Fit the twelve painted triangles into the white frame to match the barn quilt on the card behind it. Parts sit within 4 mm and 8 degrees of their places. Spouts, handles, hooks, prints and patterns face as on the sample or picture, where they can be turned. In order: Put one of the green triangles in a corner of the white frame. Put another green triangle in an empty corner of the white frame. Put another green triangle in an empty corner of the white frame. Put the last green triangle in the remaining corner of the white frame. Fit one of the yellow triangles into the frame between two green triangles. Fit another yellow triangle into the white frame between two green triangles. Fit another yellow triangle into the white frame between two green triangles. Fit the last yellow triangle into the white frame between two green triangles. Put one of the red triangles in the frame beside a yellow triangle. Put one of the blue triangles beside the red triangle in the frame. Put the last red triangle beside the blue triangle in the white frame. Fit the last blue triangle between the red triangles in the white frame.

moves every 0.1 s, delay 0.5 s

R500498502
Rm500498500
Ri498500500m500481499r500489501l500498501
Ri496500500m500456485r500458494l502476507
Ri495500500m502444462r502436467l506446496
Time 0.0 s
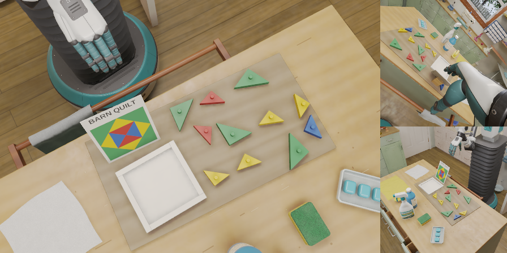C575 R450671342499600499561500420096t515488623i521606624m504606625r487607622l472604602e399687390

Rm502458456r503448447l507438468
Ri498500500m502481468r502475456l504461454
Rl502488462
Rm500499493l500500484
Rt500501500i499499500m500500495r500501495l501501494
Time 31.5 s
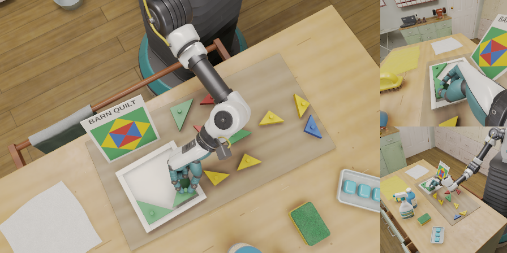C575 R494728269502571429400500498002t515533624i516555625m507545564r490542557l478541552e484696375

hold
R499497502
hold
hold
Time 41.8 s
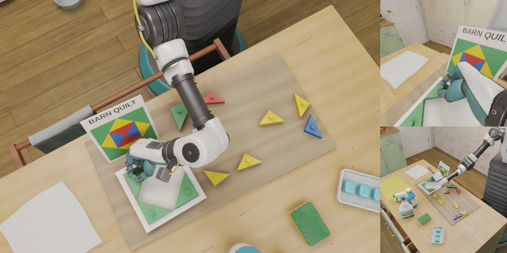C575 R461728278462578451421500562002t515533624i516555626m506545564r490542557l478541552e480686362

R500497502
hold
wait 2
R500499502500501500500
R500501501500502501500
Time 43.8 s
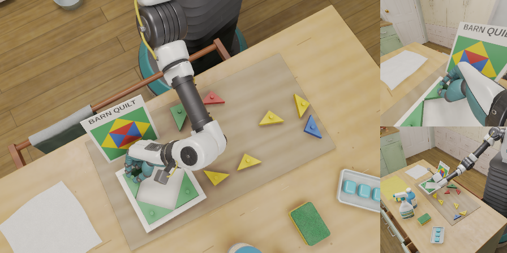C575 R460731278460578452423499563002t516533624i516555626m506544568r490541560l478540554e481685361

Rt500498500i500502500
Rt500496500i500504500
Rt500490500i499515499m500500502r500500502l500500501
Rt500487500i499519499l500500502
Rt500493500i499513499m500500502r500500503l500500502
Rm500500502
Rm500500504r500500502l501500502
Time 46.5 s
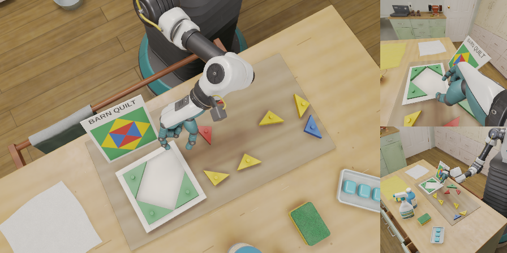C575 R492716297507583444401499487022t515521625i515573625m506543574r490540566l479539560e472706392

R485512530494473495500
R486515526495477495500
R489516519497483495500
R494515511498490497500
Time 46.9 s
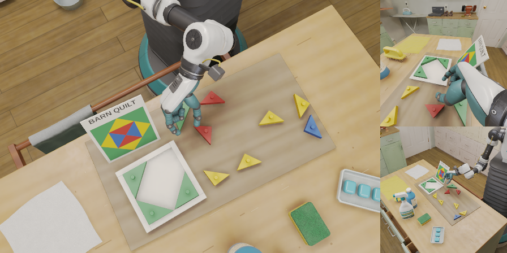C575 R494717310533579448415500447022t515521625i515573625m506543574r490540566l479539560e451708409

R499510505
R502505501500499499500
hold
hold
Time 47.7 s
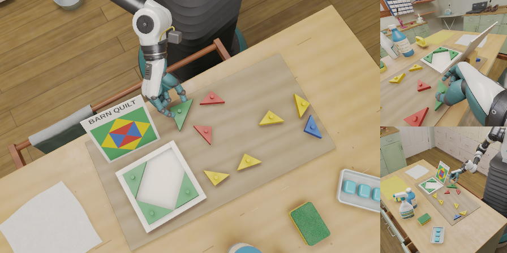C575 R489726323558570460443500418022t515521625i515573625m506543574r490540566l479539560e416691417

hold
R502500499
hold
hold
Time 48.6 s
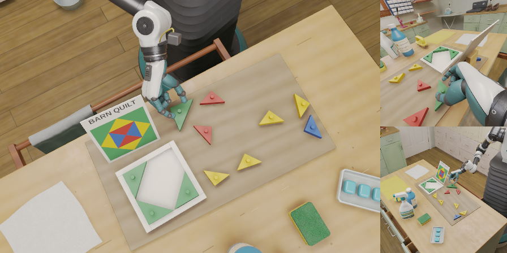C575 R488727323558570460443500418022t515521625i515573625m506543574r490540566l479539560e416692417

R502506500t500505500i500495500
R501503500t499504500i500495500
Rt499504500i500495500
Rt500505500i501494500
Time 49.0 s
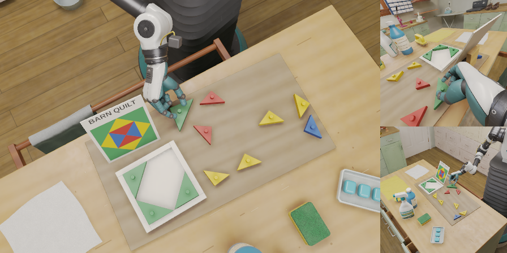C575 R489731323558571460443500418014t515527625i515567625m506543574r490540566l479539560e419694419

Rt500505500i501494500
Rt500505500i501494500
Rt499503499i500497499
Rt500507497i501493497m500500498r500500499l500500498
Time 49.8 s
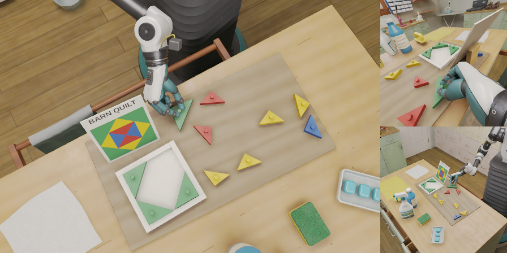C575 R489733323558570460443500418001t516534625i516557626m506543574r490540566l479539560e420695420

R502496500m500500497l500501498
R502491500
R502483500
R501476499500501501500
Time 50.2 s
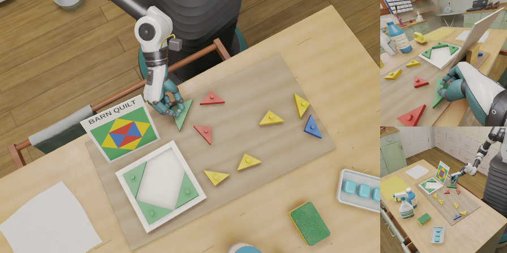C575 R489733323558570460443500418001t516535624i516557625m506544571r490540563l479539557e420695420

R501472496500506501500
R502471492500512500500
R502475488500519500500
R502482484499525500500
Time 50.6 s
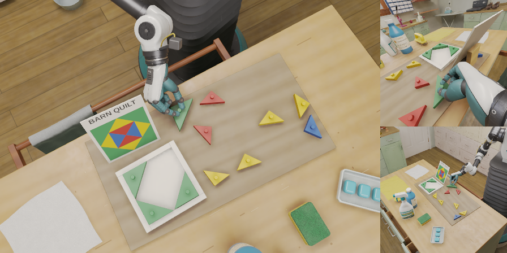C575 R489730323558570460443500418001t515534624i516557625m506544568r490541561l479540555e419694419

R502491481500529500500
R502496479500531500500t501506499i500495499
R501498478500531500500t501506498m500500499r500501499l500500499
R500498478500532500500t501504499i500496499
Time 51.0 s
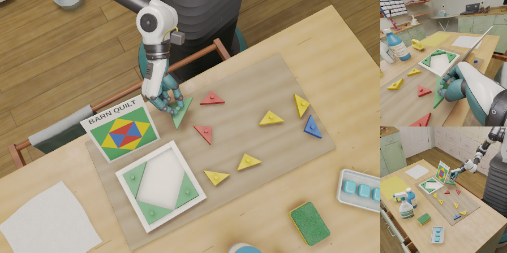C575 R488720319552571452432500427001t515534624i516557625m506544568r490541561l479540555e424697416

R500499477500532500500
R500499476500532500500t501504499i501495498
R499499475500532500500
R498499475500532500500
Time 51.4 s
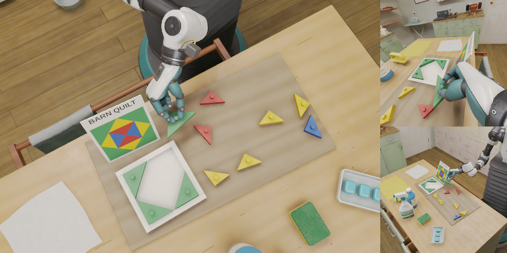C575 R487718311529570435409500460001t515535624i516557626m506544568r490541560l479540555e450708412

R498503476500530500500
R498508477500527500500
R497514481500523500500
R497518487500516500500
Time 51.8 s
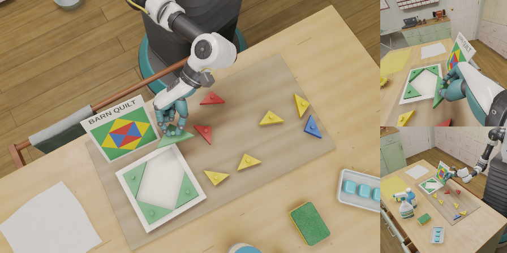C575 R486718301499570429400501502001t516535624i516557625m506544568r490542560l478540554e470708397

R498519494501510500500
R499515499
R500509501
hold
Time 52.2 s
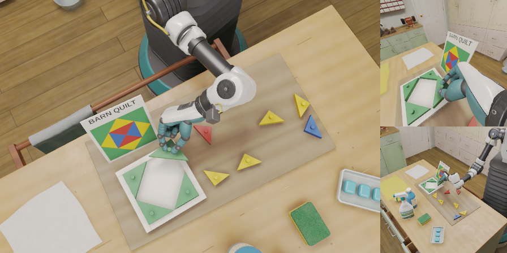C575 R484721292473570434408501539001t516535624i516557625m506544568r490542560l478540554e483700381

hold
hold
hold
hold
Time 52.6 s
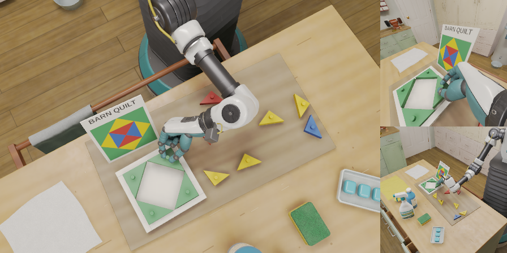C575 R483728290466571438412500548001t516535624i516557625m506544568r490542560l478540554e486697378

R499498502
R499497503
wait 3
R500499501
R500499501499500499500
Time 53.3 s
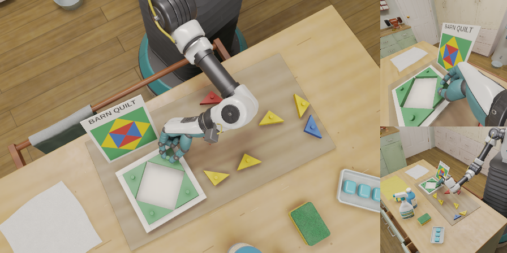C575 R483728290467571438412500547001t516535624i516557625m506544568r490542560l478540554e486697378

R499500501498500499500
R499501501
R499502501
R500502502
R501502503
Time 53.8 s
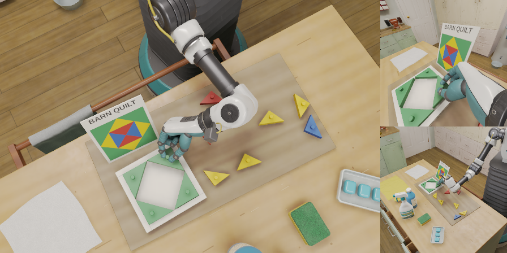C575 R483728290467571438412500547001t516535624i516557625m506544568r490542560l478540554e486698378

R501503504500499500500
R500503503
R500502503
R501500503
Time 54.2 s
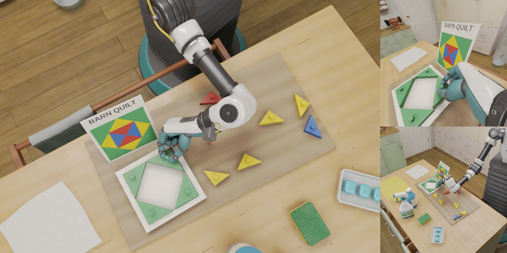C575 R482729290468570436412502547001t516535624i516557625m506544568r490542560l478540554e485698378

hold
hold
hold
Rt500502500i500498500
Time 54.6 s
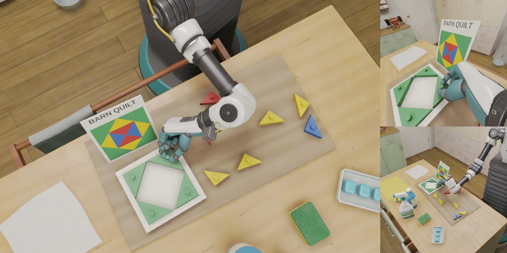C575 R482731291468570436411502546001t516535624i516557625m506544568r490542560l478540554e485698379

Rt499500500i500499500
Rt500498500i500502500
Rt500496500i499504500
Rt500490500i499512500m500500502r500499502l500500501
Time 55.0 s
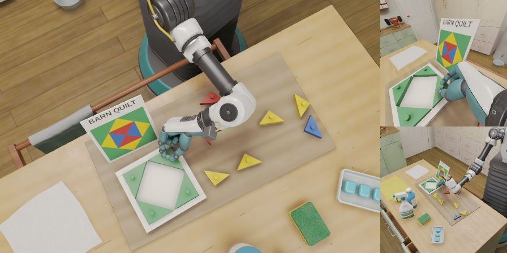C575 R483732291468570436411502546001t516535624i516557625m506544568r490542560l478540554e485699380

Rt500488500i499514500m500499503r500498503l500500502
Rt500491500m500500505r500498503
Ri500506500m500499503r500499503l500500502
Ri500502500m500500502
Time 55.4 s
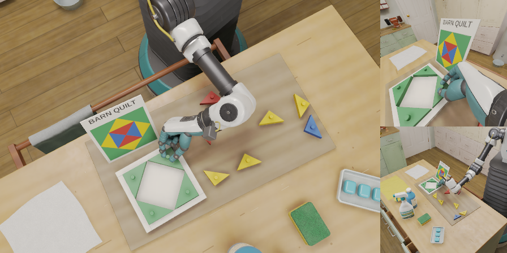C575 R483732291468570436411502546004t515532625i516559625m506544567r490542560l478540554e485699380

Rm500500502r500500502l500500502
R500497501r500500502
R500495501i500499500
R501488501r500501501l501499502
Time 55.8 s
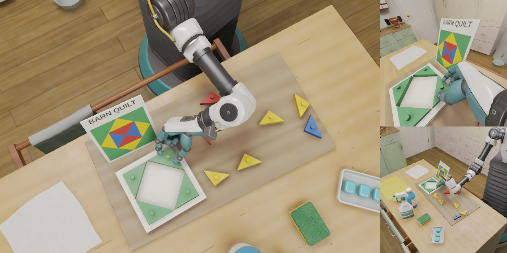C575 R483731291468570436411502546021t515522625i515572625m507543571r490540563l478540556e485699380

R503480500500499500500
R510476497500496500500l501499501
R521478493500493500500
R534484488500489501500
R545491483500485501500
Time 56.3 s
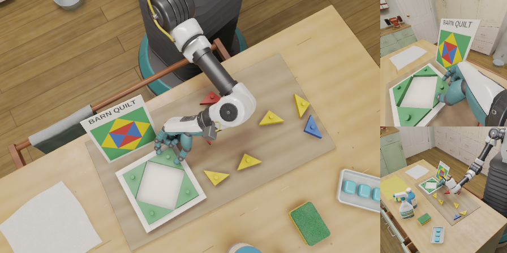C575 R483731291468570436411502546022t515521625i515573625m507543574r490540566l478540558e485699379

R549497481501483501500
R548501482501483501500
R540505485500486501500
R529508490500489500500
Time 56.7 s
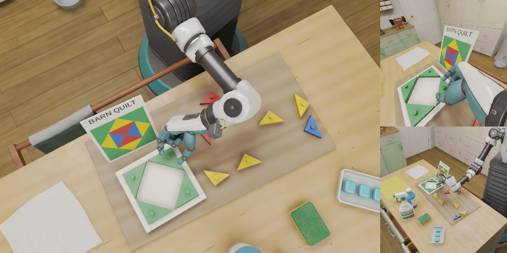C575 R488723289472570434409502541022t515521625i515572625m507543574r490540566l479539560e490697378

R517508494500493500500
R508506498
R502503501
R500501502
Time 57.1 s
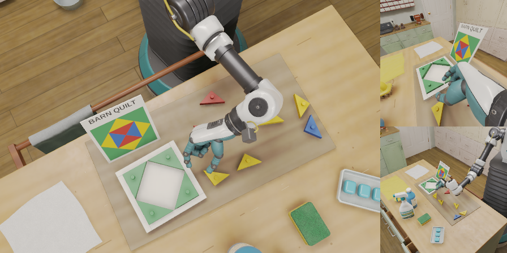C575 R507723281486571431402500520022t515521625i515572625m507543574r490540566l479539560e500692377

hold
hold
hold
R500503501t500506500i500495500
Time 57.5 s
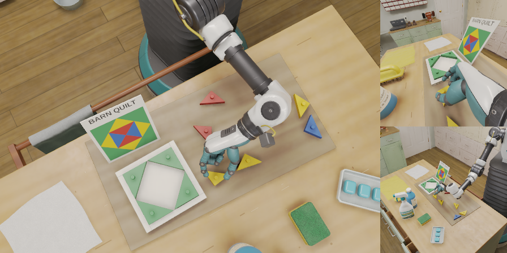C575 R514726278491571430401499512022t515521625i515572625m507543574r490540566l479539560e503690376

R500509501
R500513501t500506500i500495500
R500513501t500505500i500495500
R500509502t500505500i500495500
R500505502t500505500i500494500
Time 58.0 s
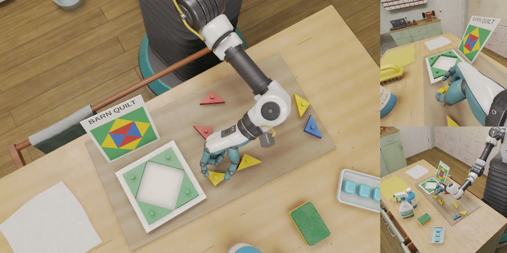C575 R514727278491571430401500512022t515521625i515572625m507543574r490540566l479539560e503690376

R500501501t499505500i500494500
Rt499505500i500494500
Rt499505500i500494500
Rt500506500i501494500
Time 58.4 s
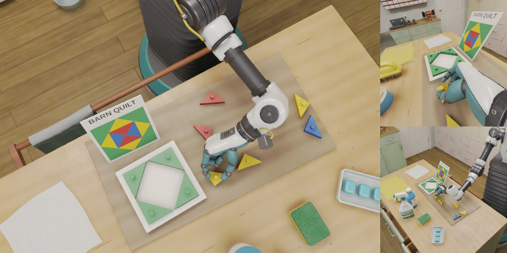C575 R514732278491571430401499512011t515528625i515566626m507543574r490540566l479539560e503689376

Rt500503499i501497499
Rt500507497i501493497m500500499r500500499l500500499
Ri501492497m500500497r500500497l500500497
Rt499505498i500495498
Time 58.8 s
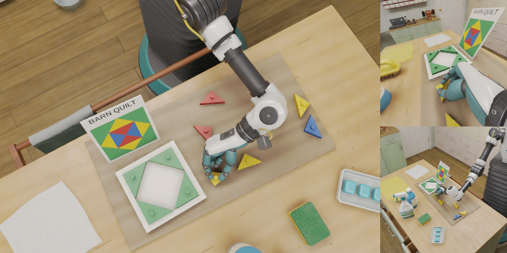C575 R514733278491571430401500512003t516534625i516559626m507543574r490540566l479539560e503689376

Rm500500497r500500497
Rm500500497r500500497l500501498
Rr500501498
R500495502
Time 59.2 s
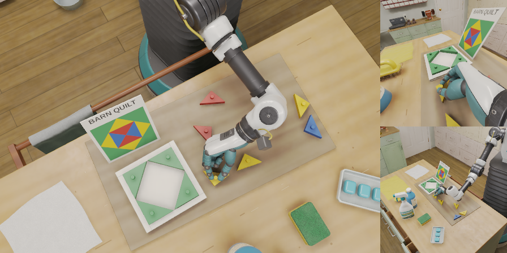C575 R514733278491571430401500512000t516535625i516557626m507543573r490540566l479539559e503689375

R500490502
R499483501500499500500
R496475500500498500500
R488472496499493500500
R477472490500487500500
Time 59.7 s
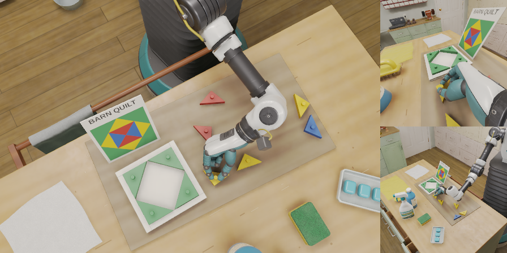C575 R514733278491571430401500512001t516535624i516557625m507543569r490541561l478540555e503689376

R463478484500479500500
R452484478500472501500t501505499
R447493476499468501500
R449500475499468501500t501506499m500500499r500500499l500500499
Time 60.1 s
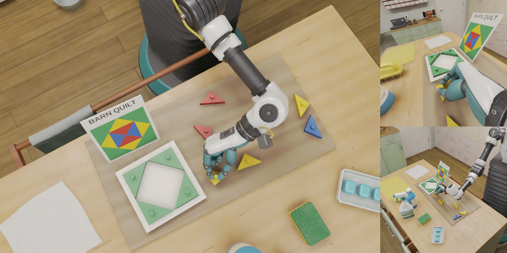C575 R513727278493571430400500510001t515535624i516557625m507543569r490541561l478540555e500692377

R459507480500474501500t501507498i501494498m500501498
R470512486500481501500t501508498i501493498r499501498l500500498
R484513493500489500500i501492497m500500497r499501498l500501498
R492512498500495500500t501507498i501493498m500500497r500501498
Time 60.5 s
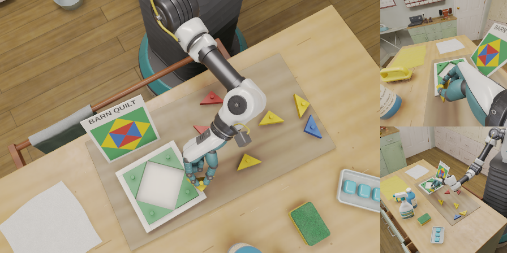C575 R499720270514571431402499479001t515535624i516557625m507543569r490541561l478540555e475699378

R498507500t501504499i501495499m500500499
R500503501m500500501r500500501l501500501
Rm500500502l501499501
Rl501499502
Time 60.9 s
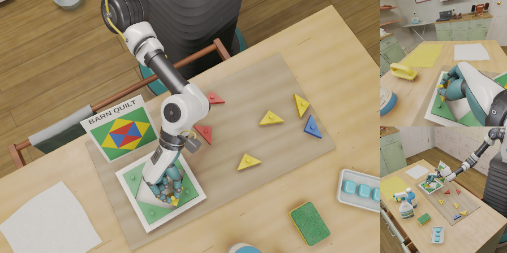C575 R484723263535571439414498448001t515535625i516557625m507544567r490542560l478540554e453697377

hold
hold
R500500501
R500502501
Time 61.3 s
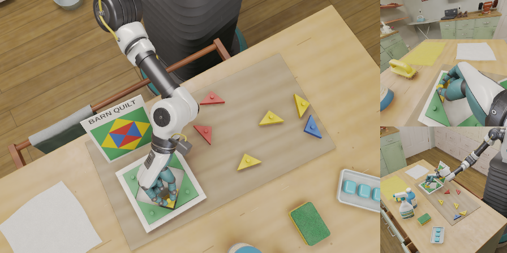C575 R483727262537571440416499446001t516535625i516558626m507544566r490542559l479541553e453697378

R500504501
R500503501499500499500
R500503501
R500503501
R501503500
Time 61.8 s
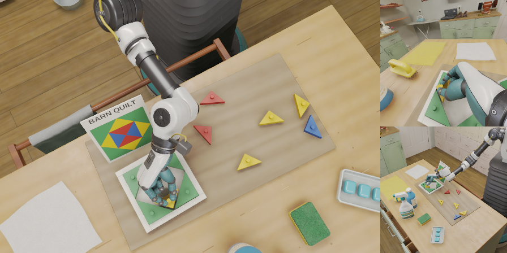C575 R483727262537571440416499446001t516535625i516558626m507544567r490542560l479540555e453697378

R502503500
R502503500
R502503500
hold
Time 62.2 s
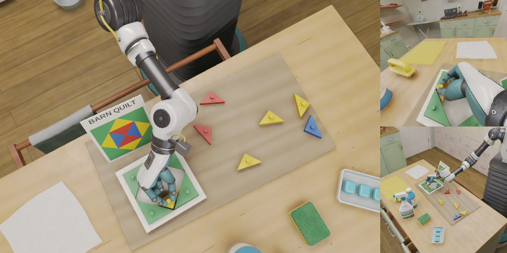C575 R483729262537571440416499446001t516535625i516558626m507544567r490542560l479540555e453698378

R501500500
hold
hold
hold
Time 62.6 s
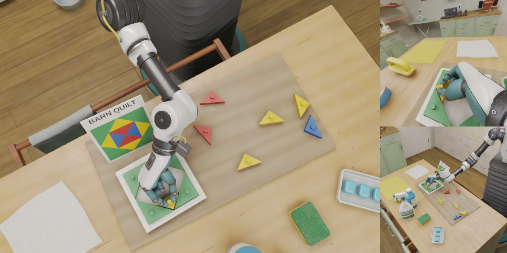C575 R483731262537571440416499446001t516535625i516558626m507544567r490542560l479540555e454698378

hold
Rt500503499i500496499m500500501
Rt500501500i500499500
Rt500499500i500501500m500500499
Rt500497500i500503500m500500499
R501499501t500495500i500505500
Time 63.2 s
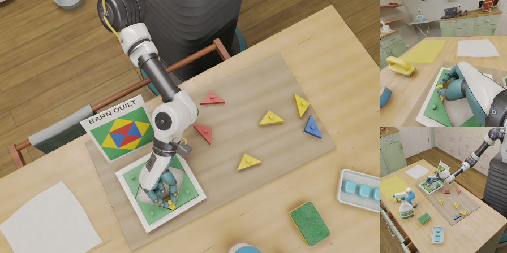C575 R484732262537571440416499446002t516535625i516558626m507544568r490542560l479540555e455698378

Rt499484499i499516499m500499503r500500502l500500502
Rt499483499i499513499m500498504l500499504
Rt498488499m500499504
Rt499492500m499500505r500500502
Rt499497500r500500502l500500502
R500498501i500499500r500500502
